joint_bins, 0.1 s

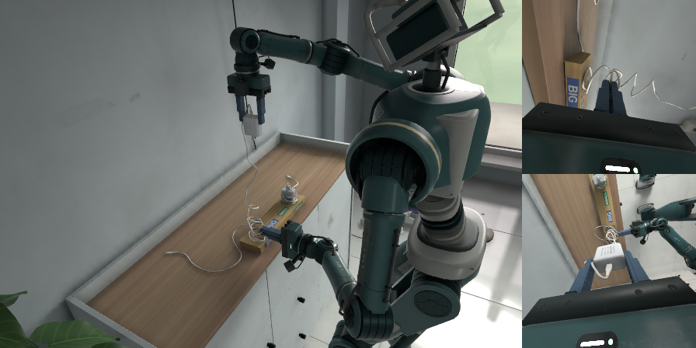R joints 110 -9 -79 53 102 -107 -24, 467 93 422, 0 2 -100, -100 -1 0, 53. L joints -8 29 -48 105 -87 -51 15, 424 145 72, 100 0 1, -1 -1 100, 3. Torso joints 401. Base. Camera -104 895 809, 49 -71 -50, -84 -53 -8

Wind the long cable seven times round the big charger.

126 128 128 129 126 129 115 102 128 128 128 128 128 128 128 10 128 128 128 128
